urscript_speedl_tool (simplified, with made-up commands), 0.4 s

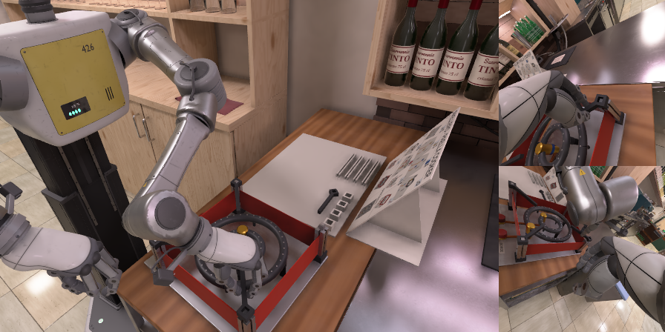R -291 456 310, 0 100 0, 100 0 3, 32, tips 15 27 134, 26 76 135, 7 75 135, -11 43 71. L -36 533 346, 6 100 1, -99 6 -8, 5, tips 17 -38 134, 26 -60 135, 7 -60 135, -11 -47 60. Base. Camera 676, -3 58 82, 100 5 0

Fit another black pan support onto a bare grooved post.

right: speedl(in_tool([0.000, 0.000, 0.000, 0.00, 0.00, 0.00]), a=5)
right: rq_move(174)
right: set_thumb([0.000, 0.000, 0.000])
right: set_index([0.000, 0.000, 0.000])
right: set_middle([0.000, 0.000, 0.000])
right: set_ring([0.000, 0.000, 0.000])
left: speedl(in_tool([-0.001, 0.003, 0.021, -0.03, 0.07, -0.01]), a=5)
left: rq_move(255)
left: set_thumb([0.000, -0.003, -0.002])
left: set_index([0.000, 0.000, 0.000])
left: set_middle([0.000, 0.000, 0.000])
left: set_ring([0.000, 0.000, 0.000])
set_base([0.000, 0.000, 0.000])
